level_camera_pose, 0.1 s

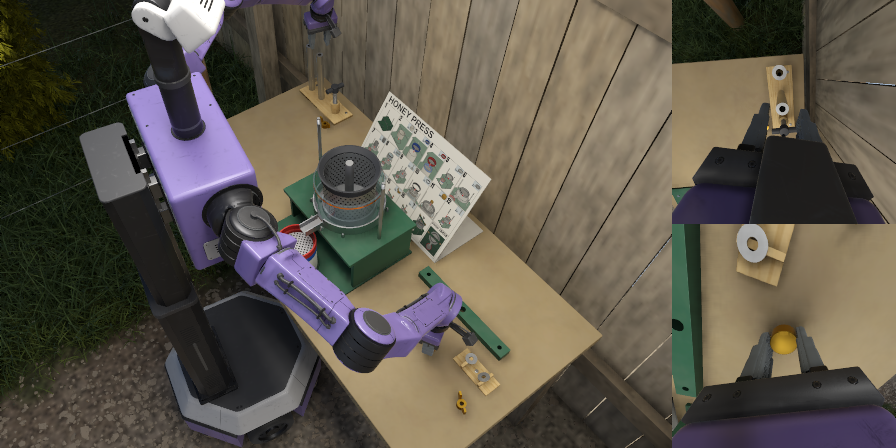R 223 1360 624, 0 100 0, -42 0 -91, 35. L -70 1149 1580, -9 97 23, 94 0 35, 40. Base. Camera 1394, -1 80 59, 100 1 0
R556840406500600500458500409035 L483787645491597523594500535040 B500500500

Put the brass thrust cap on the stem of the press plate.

R555832413500600500458500409025 L482787645
